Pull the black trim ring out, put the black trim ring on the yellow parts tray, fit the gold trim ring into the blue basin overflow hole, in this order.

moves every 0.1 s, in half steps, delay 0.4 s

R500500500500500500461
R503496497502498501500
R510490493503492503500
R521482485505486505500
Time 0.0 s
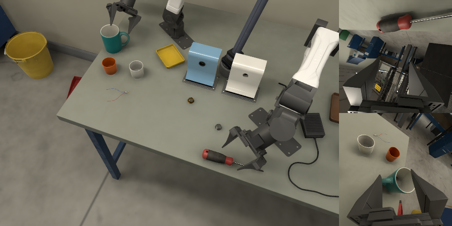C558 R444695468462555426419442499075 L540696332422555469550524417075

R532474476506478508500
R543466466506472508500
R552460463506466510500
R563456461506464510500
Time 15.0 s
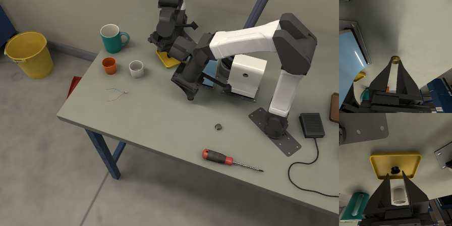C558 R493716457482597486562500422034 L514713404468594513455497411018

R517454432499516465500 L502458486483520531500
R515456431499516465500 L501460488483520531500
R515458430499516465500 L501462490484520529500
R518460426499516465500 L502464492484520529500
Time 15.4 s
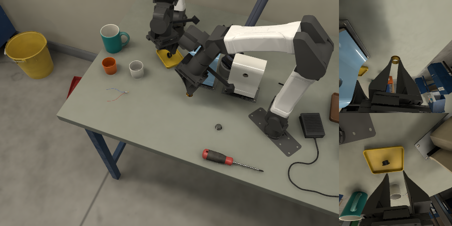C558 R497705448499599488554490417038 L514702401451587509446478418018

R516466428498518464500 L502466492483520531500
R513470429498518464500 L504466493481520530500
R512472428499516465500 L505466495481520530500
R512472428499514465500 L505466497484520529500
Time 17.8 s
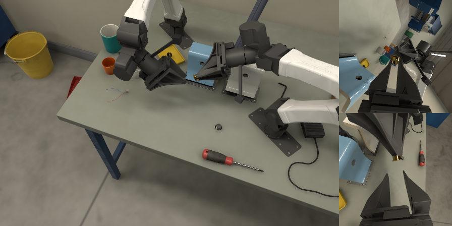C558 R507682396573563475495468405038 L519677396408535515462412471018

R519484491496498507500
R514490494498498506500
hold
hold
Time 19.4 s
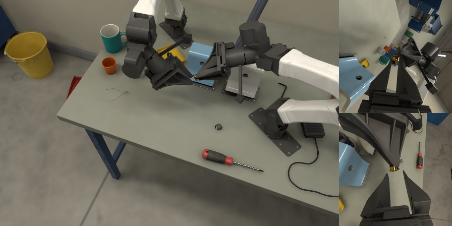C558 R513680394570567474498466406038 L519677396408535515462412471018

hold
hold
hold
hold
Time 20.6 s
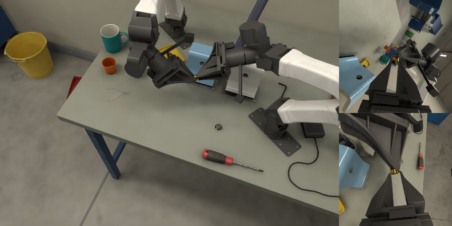C558 R514680394569567474498467406024 L519677397408535515462412471018

hold
hold
R504496501501498498500
hold
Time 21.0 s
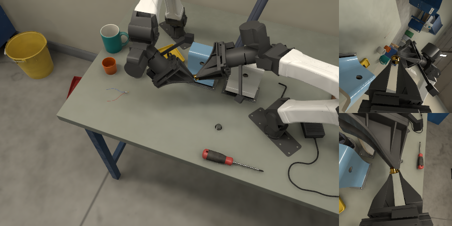C558 R514680394569568474498466406030 L519677397408535515462412471018

R504498501
hold
hold
R502496501
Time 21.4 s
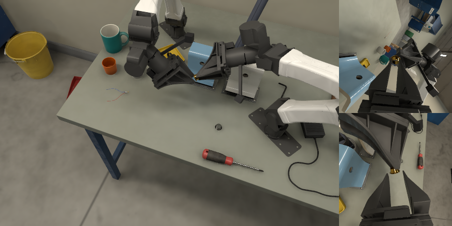C558 R514679394569568475498466406036 L519677397408535515462412471018

R501492502500500500500
R503490503
R504490501
hold
R502492499
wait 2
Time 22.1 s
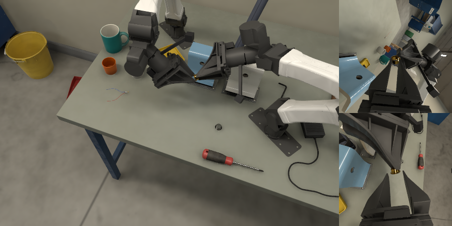C558 R514679395569568475498467406036 L519677397408535515462412471018

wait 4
R502492501498500499485
hold
R502494501
hold
hold
hold
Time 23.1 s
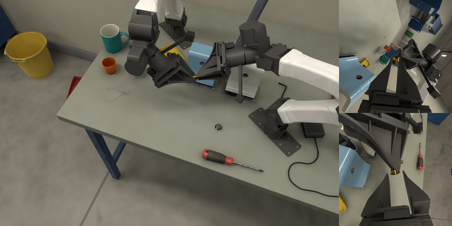C558 R514678394569568475498467406036 L519677397408535515462412471018

hold
R502494501500500500494
hold
hold
hold
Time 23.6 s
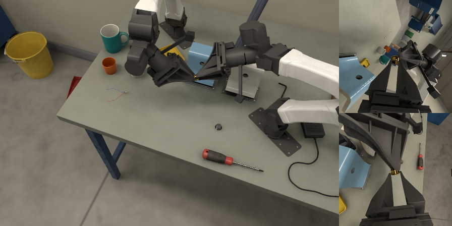C558 R514678394569568475498467406024 L519677397408535515462412471018

hold
R502494501498500499490
hold
R502496501
hold
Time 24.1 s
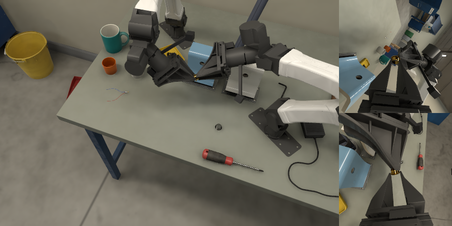C558 R514678394569568475498467406024 L519677397408535515462412471018

hold
L501498498500498500516
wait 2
L498498499499500502500
L502496501
L510494503502500501500
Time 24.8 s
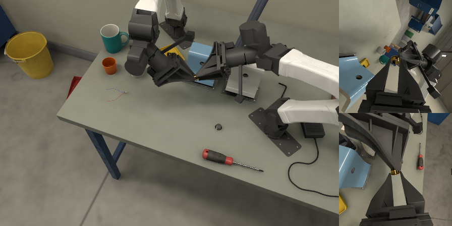C558 R514678394569568475498467406024 L519677397408535515462412470034

R501498502498498499500 L516492502502500499500
R504504507498494501500 L522488504501502496500
R509510513495488503500 L525488509498504491500
R507516519491482504500 L524492511494506484500
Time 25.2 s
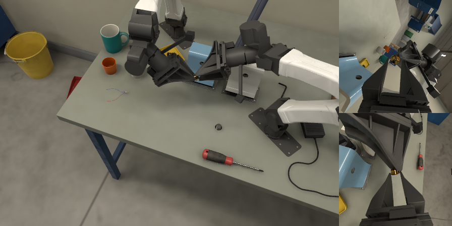C558 R514678394569568475498467406024 L519676397407535515462412470034

R512520524487474503500 L520498510492508477500
R515524527484470504500 L515504504492508471500
R517524530482468503500 L516508500491508466500
R514522531481466503500 L520510495491508464500
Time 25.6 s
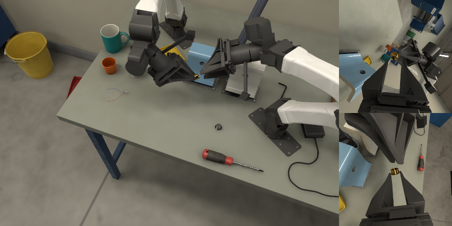C558 R515679396569568477504464407024 L523675398410539516457414472034

R514522531481466503500 L522510494492506462500
R512522532481466503500 L525508492494504461500
R512524532479466500500 L529506492497502460500
R512524532479466500500 L536504489499500460500
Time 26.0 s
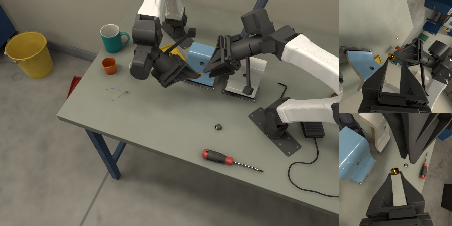C558 R518684402572568484526452416024 L527676399423560519437425481034

R512522532479466500500 L538502490498498462500
R510522532480466499500 L534498489499498466500
R508522529480468499500 L527496491499498475500
R508522529480468499500 L519496493500498484500
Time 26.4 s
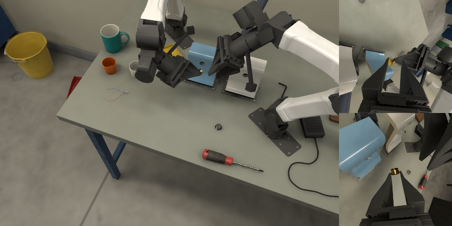C558 R520688408573567491545442432024 L533678398442579519419444484034

R509520527482470497500 L511498497501498490500
R506518524482472497500 L505498497
R503514519486478498500 L502498499
R503510513490486497500
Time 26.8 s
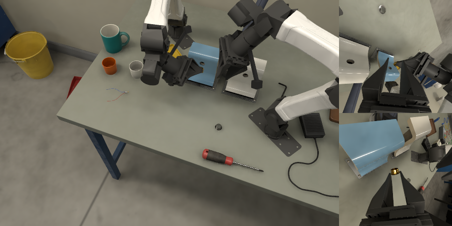C558 R521692414575566497556434450024 L538677396456588518410459484034

R504506509496492499500
hold
hold
hold
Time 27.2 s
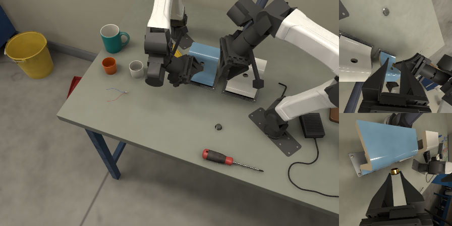C558 R522695418575566502563429469024 L539677396459589518409461484034

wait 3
R501498504499500498500
R500496508497502497500
R501494511
R502494509499502498500
R501496504
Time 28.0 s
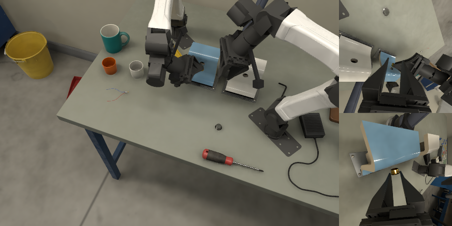C558 R522695418576565503563428471024 L539677396459589518409461484034

R501498504
hold
hold
R500496500
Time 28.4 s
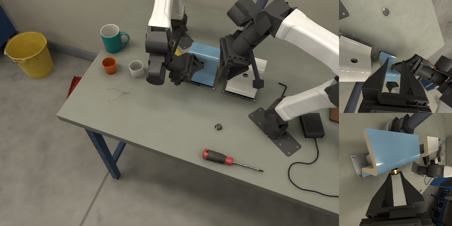C558 R522695420577564501562427471024 L539677396459589518409461484034

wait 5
R503496505
R507496510502500501500
R508494515504500499500
R508494517507500498500
R509492521509500498500
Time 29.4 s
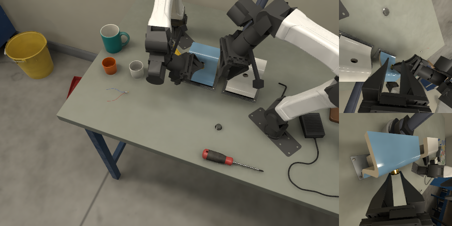C558 R522695420577564502562427471024 L539677396459589518409461484034

R511490528511500497500
R513488537516498496500
R514484546522498496500
R517482552530496496500
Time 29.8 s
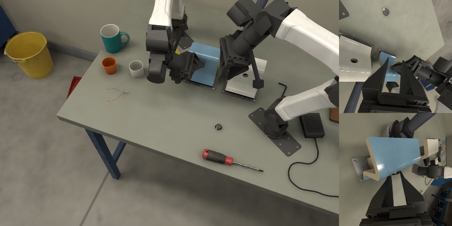C558 R523695422577564502562427470024 L539677396459589518409461484034

R519480559535496495500
R520480562535494495500
R522482562
hold
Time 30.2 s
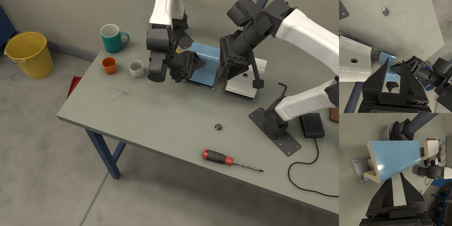C558 R523695423576565502562428470024 L539677396459589518409461484034

R521482560
R514486539524498494500
R507490519514500496500
R504492507507502496500
R501494502505502497500
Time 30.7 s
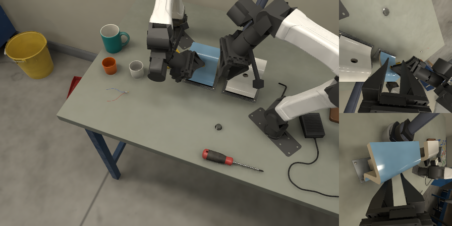C558 R523695423576565502562428470024 L539677396459589518409461484034

R503494503503500497500
R503494503
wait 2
R503494503502502499510
R503496503502502499506
R503496503
hold
R501496498501498498500
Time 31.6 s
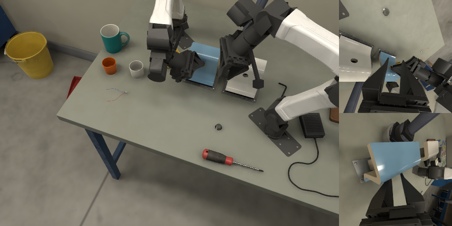C558 R523695423576564502562427470026 L539677396459589518409461484034

R500500492499496498500
R498502485497496497500
R497502487
hold
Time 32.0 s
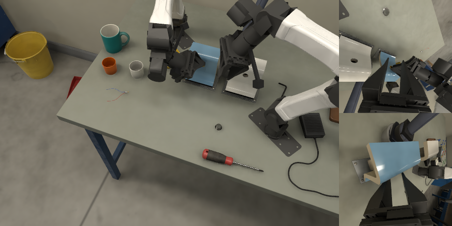C558 R523695423576565502562428469030 L539677396459589518409461484034

R501498498
hold
R502498501498500499487
hold
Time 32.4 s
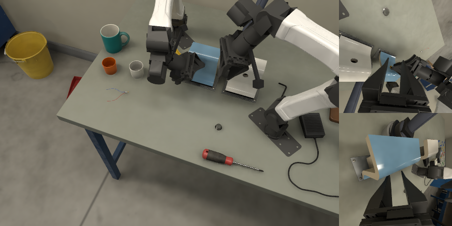C558 R523695421577564503562427472030 L539677396459589518409461484034

hold
hold
hold
hold
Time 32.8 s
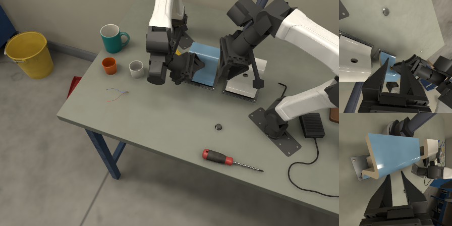C558 R523695421577564503562427472019 L539677396459589518409461484034

R503498505
R506498510500500500500
R508494517504500499500
R511492522511500499500
R515488537519498497500
R521486551526496497500
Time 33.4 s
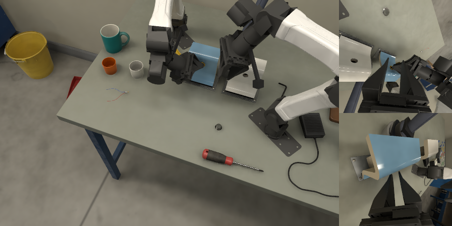C558 R523695422577564503562427472017 L539677396459589518409461484034

R522484556530494496500
R523484558533494495500
R523482560
R520482555533496495500
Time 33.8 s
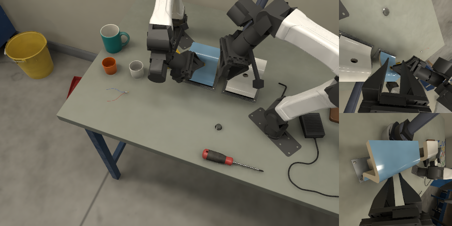C558 R524695423577564503562427471017 L539677396459589518409461484034

R513484537522498496500
R504488516511500497500
R499496502505502497500
R496500491501502498500
R496502491
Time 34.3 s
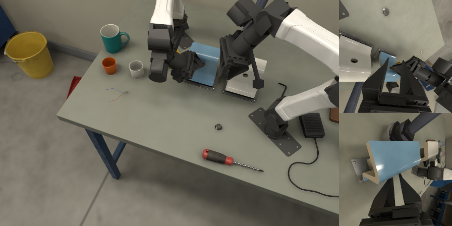C558 R524695423576565503563427472017 L539677396459589518409461484034

R498500493498500499517
hold
hold
hold
hold
